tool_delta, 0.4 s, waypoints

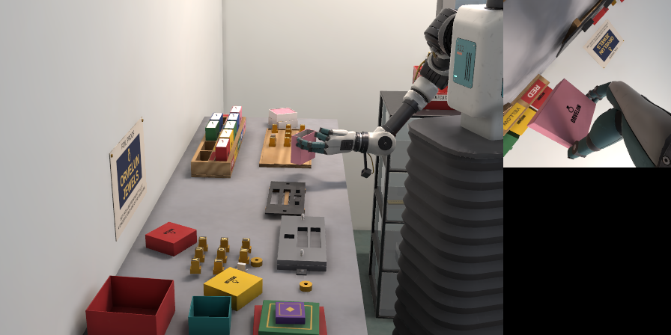R 175 610 1960, -82 -12 56, -57 0 -82, 87, tips 15 -6 125, 23 96 126, 6 96 126, -10 43 56, -22 42 51. Base. Camera 738, 0 34 94, 100 0 0

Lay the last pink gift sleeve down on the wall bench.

R550502492499500501485t500510502i499493501m500494500r500500500l500500500 B500500500
